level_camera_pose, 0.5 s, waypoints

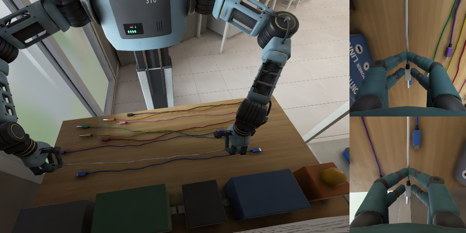R -489 591 213, -1 100 -1, 9 -1 -100, 0, tips 19 -3 130, 19 6 131, -19 12 130, -19 -11 130. L 206 591 273, 0 100 -1, -8 1 100, 0, tips 18 3 129, 19 -6 130, -19 -12 130, -19 12 130. Base. Camera 674, -3 81 59, 100 4 0
R378648303499600499509499400000t500500500i500500500m500500500r500500500 L551648318500600499492501600000t500500500i500500500m500500500r500500500 B500500500

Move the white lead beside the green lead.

R368649352499600500509500400000t500526482i500461468m500465476r500535476 L541649369500600500491500600000t500478485i500535473m500537474r500463474
